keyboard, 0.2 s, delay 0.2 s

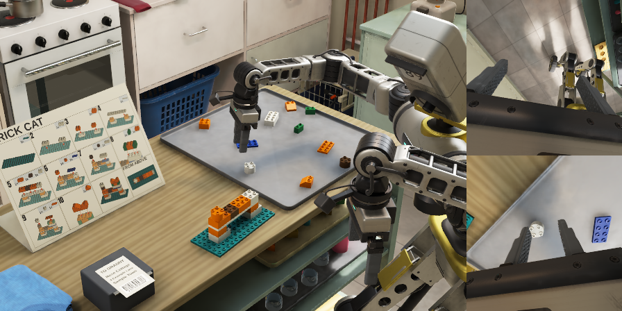R 20 995 1689, -9 100 -4, -29 1 96, 44. L 230 798 962, 0 100 0, -9 0 100, 110. Base. Camera 1081, 0 52 85, 100 0 0

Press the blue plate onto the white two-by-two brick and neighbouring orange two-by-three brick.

R> d7 f8 w42 i1 e3 l2
